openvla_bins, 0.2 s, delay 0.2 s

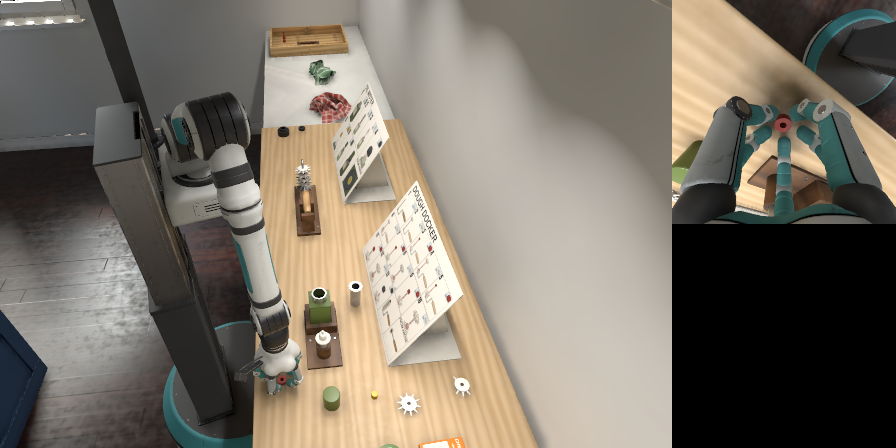R -135 378 1137, 2 74 67, 22 -66 72, 34, tips 0 -25 146, 23 -7 146, 15 20 145, -14 20 145, -23 -8 146. Base. Camera 1059, -2 -74 -67

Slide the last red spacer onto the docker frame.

128 128 129 128 128 128 31 128 132 128 124 129 128 124 123 128 131 123 128 133 130 128 128 128 128
